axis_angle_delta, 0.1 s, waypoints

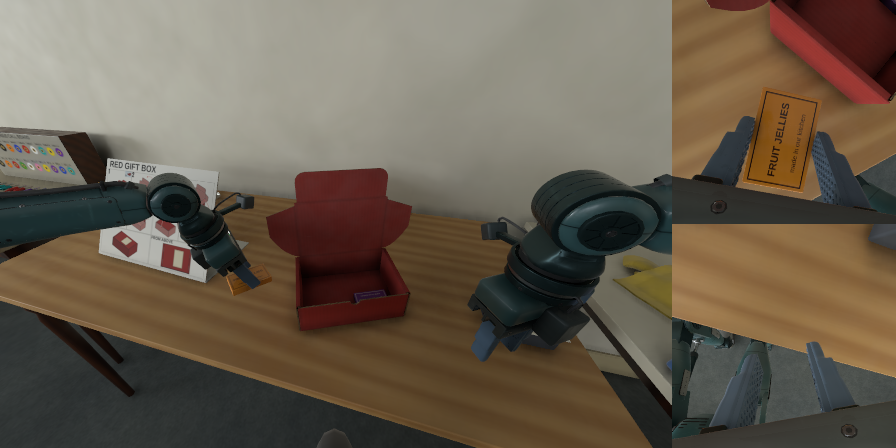R 293 -221 940, 0 0 -100, 26 -97 0, 39. L 471 183 903, 20 -27 -94, -82 -58 -1, 51. Base. Camera 119 0 1245, 85 0 -53, -1 -100 0

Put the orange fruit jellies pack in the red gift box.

right position: 0.1 0.0 0.1; rotation: 0.29 -0.81 -0.51 0.5
left position: -0.3 -6.2 0.0; rotation: 0.05 0.05 -1.00 11.0; gripper: 4.8
base: 0.0 0.1 0.0
